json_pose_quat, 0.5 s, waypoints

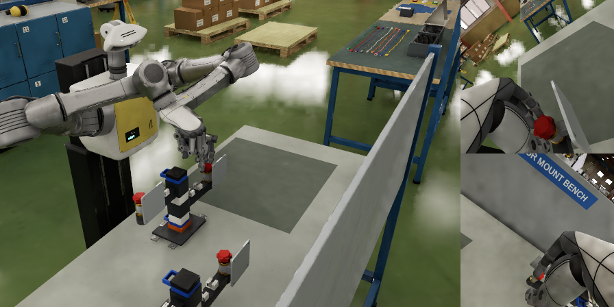R 563 -279 357, 0 0 -100, 100 0 0, 11, tips 15 32 134, 17 70 135, 7 47 80, -11 44 71. L 437 -26 155, 1 -4 -100, 23 -97 4, 29, tips 15 -26 134, 25 -76 135, 5 -67 133, -12 -47 60. Base. Camera 1157 -1096 940, -44 75 -50, 86 51 1
{"right": {"position": [0.563, -0.279, 0.357], "rotation": [0.001, -0.707, -0.708, 0.001], "gripper": 0.011, "thumb": [0.015, 0.032, 0.134], "index": [0.017, 0.070, 0.135], "middle": [0.007, 0.047, 0.080], "ring": [-0.011, 0.044, 0.071]}, "left": {"position": [0.437, -0.026, 0.155], "rotation": [0.018, 0.993, 0.114, 0.001], "gripper": 0.029, "thumb": [0.015, -0.026, 0.134], "index": [0.025, -0.076, 0.135], "middle": [0.005, -0.067, 0.133], "ring": [-0.012, -0.047, 0.060]}, "base": [0.000, 0.000, 0.000]}

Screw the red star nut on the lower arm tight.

{"right": {"position": [0.564, -0.279, 0.357], "rotation": [0.001, -0.706, -0.708, 0.002], "gripper": 0.009, "thumb": [0.015, 0.031, 0.134], "index": [0.017, 0.069, 0.135], "middle": [0.007, 0.046, 0.080]}, "left": {"position": [0.441, -0.025, 0.155], "rotation": [0.019, 0.993, 0.115, 0.003], "gripper": 0.043, "thumb": [0.013, -0.019, 0.133], "index": [0.025, -0.085, 0.136], "middle": [0.006, -0.079, 0.134], "ring": [-0.011, -0.045, 0.064]}}
